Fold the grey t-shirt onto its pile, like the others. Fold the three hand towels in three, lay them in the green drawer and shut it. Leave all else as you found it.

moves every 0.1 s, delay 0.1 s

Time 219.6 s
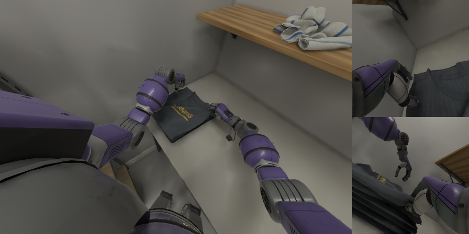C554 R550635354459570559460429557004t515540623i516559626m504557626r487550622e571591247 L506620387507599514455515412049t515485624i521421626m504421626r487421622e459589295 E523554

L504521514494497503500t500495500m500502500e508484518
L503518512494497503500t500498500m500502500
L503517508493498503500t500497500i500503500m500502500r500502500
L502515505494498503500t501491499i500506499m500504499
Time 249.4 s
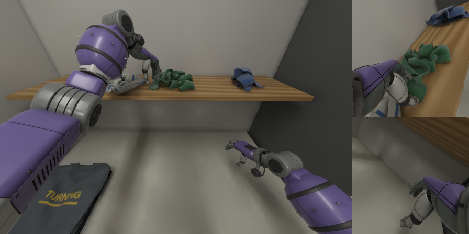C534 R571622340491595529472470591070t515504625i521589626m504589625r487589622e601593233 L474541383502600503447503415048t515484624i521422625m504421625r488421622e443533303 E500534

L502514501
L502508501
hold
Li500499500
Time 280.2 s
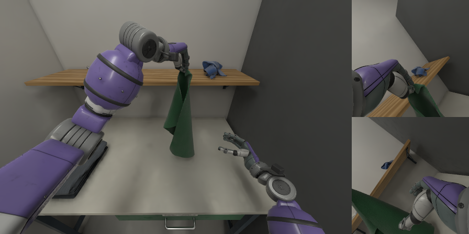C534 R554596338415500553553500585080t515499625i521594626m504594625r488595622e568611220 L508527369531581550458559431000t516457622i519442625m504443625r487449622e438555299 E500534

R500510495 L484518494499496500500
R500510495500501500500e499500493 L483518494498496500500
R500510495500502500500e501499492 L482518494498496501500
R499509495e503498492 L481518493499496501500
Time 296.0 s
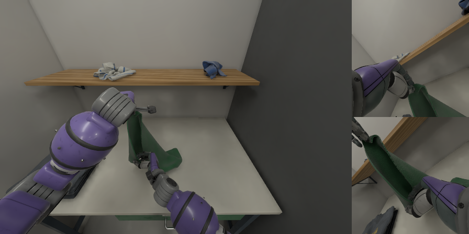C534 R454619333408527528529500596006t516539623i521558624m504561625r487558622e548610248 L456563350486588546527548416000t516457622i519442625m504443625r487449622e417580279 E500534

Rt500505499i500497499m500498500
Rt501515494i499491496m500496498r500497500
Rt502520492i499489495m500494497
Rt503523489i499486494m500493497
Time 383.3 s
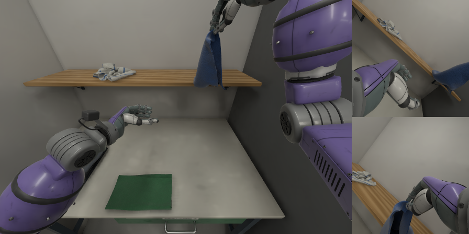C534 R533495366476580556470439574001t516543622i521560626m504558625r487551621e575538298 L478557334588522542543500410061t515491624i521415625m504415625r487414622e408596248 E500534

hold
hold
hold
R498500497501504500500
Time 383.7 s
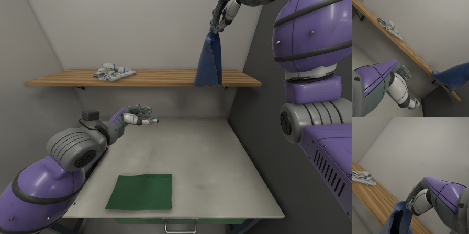C534 R533495366476580556470439574001t516543622i521560626m504558625r487551621e575538298 L478557334588522542543500410061t515491624i521415625m504415625r487414622e408596248 E500534

R496500493501508500500
R494500491501510500500
R494499492501509500500
R494500492502509500500
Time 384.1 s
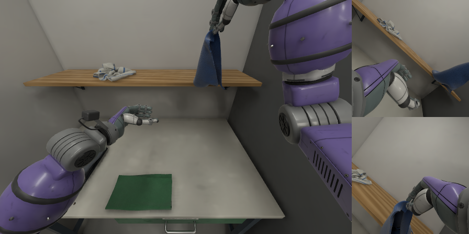C534 R532495363482579559477438575001t516543622i521560626m504558625r487551621e574539299 L478557334588522542543500410061t515491624i521415625m504415625r487414622e408596248 E500534

R495500492502510500500
R495501492501510500500
R494499492501510500500
R494500492501510500500
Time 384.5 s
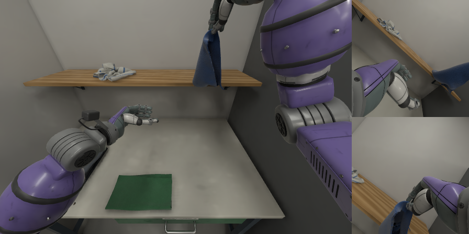C534 R530495360491577563488437576001t516543622i521560626m504558625r487551621e573538299 L478557334588522542543500410061t515491624i521415625m504415625r487414622e408596248 E500534

R494500492501510500500
R495500493501510500500
R495500492502510500500
R495500492502510500500
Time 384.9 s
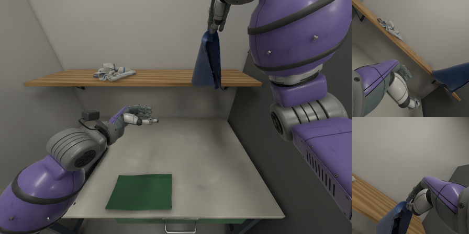C534 R528495357500576565499435576001t516543622i521560626m504559626r487551621e570537300 L478557334588522542543500410061t515491624i521415625m504415625r487414622e408596248 E500534

R495500493501510500500
R496500496
hold
hold
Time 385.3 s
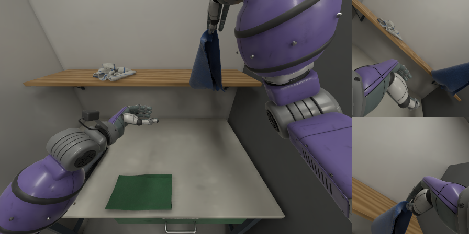C534 R526495355507575566507434575001t515543622i521560626m504559626r487551621e567535301 L478557334588522542543500410061t515491624i521415625m504415625r487414622e408596248 E500534

hold
hold
hold
hold
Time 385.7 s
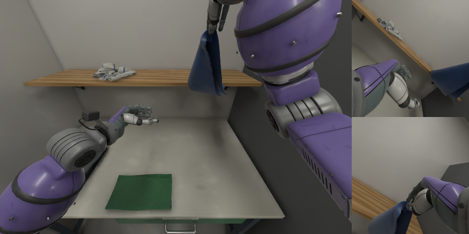C534 R526495355507575565507434575001t515543622i521560626m504559626r487551621e567535301 L478557334588522542543500410061t515491624i521415625m504415625r487414622e408596248 E500534

hold
hold
hold
Rt503523488
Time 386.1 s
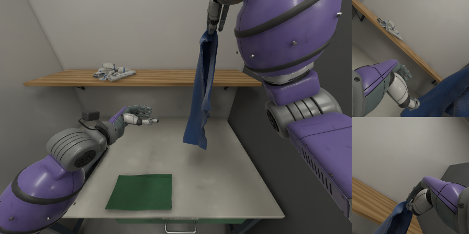C534 R526495355507575565507434575001t515543622i521560626m504559626r487551621e567535301 L478557334588522542543500410061t515491624i521415625m504415625r487414622e408596248 E500534

hold
hold
hold
hold
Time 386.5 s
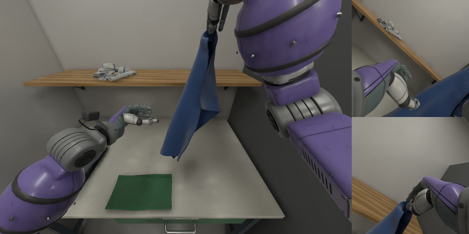C534 R526495355507575565507434575001t515543622i521560626m504559626r487551621e567535301 L478557334588522542543500410061t515491624i521415625m504415625r487414622e408596248 E500534

hold
hold
hold
hold
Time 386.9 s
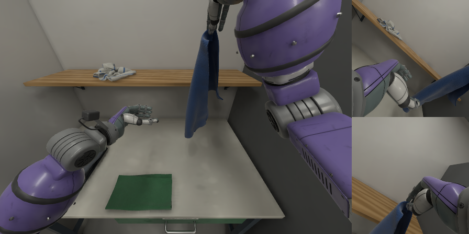C534 R526495355507575565507434575001t515543622i521560626m504559626r487551621e567535301 L478557334588522542543500410061t515491624i521415625m504415625r487414622e408596248 E500534

hold
hold
hold
hold
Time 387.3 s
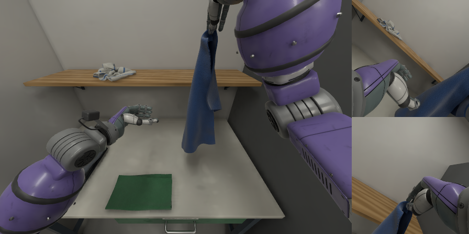C534 R526495355507575565507434575001t515543622i521560626m504559626r487551621e567535301 L478557334588522542543500410061t515491624i521415625m504415625r487414622e408596248 E500534

hold
hold
hold
hold
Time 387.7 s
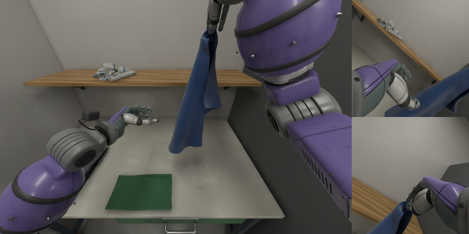C534 R526495355507575565507434575001t515543622i521560626m504559626r487551621e567535301 L478557334588522542543500410061t515491624i521415625m504415625r487414622e408596248 E500534

hold
hold
hold
hold
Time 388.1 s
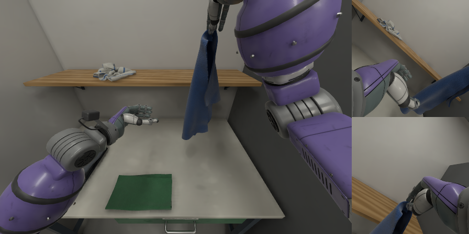C534 R526495355507575565507434575001t515543622i521560626m504559626r487551621e567535301 L478557334588522542543500410061t515491624i521415625m504415625r487414622e408596248 E500534

hold
hold
hold
hold
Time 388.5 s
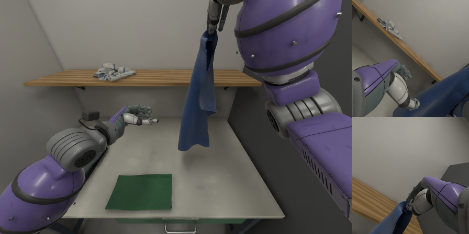C534 R526495355507575565507434575001t515543622i521560626m504559626r487551621e567535301 L478557334588522542543500410061t515491624i521415625m504415625r487414622e408596248 E500534

hold
hold
hold
hold
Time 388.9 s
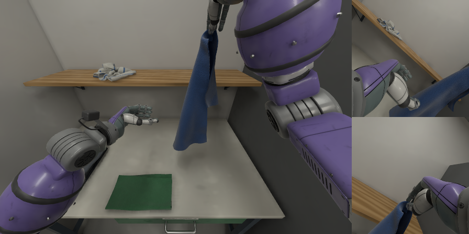C534 R526495355507575565507434575001t515543622i521560626m504559626r487551621e567535301 L478557334588522542543500410061t515491624i521415625m504415625r487414622e408596248 E500534

hold
hold
hold
hold
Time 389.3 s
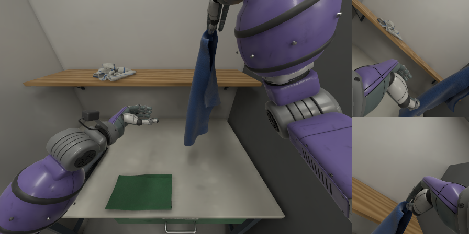C534 R526495355507575565507434575001t515543622i521560626m504559626r487551621e567535301 L478557334588522542543500410061t515491624i521415625m504415625r487414622e408596248 E500534

hold
hold
hold
hold
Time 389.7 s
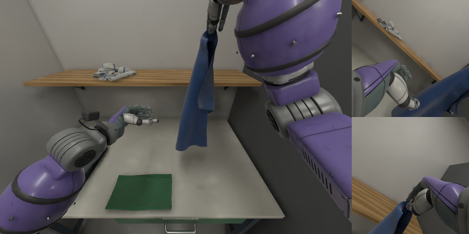C534 R526495355507575565507434575001t515543622i521560626m504559626r487551621e567535301 L478557334588522542543500410061t515491624i521415625m504415625r487414622e408596248 E500534

hold
hold
hold
hold
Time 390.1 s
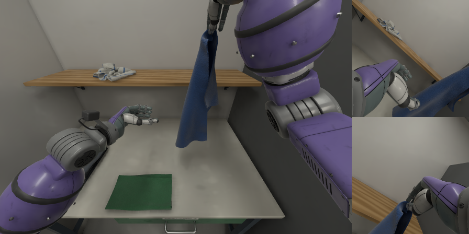C534 R526495355507575565507434575001t515543622i521560626m504559626r487551621e567535301 L478557334588522542543500410061t515491624i521415625m504415625r487414622e408596248 E500534

hold
hold
hold
hold
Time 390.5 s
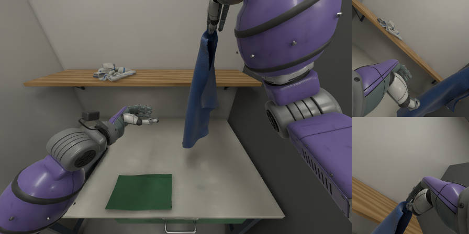C534 R526495355507575565507434575001t515543622i521560626m504559626r487551621e567535301 L478557334588522542543500410061t515491624i521415625m504415625r487414622e408596248 E500534

hold
hold
hold
hold
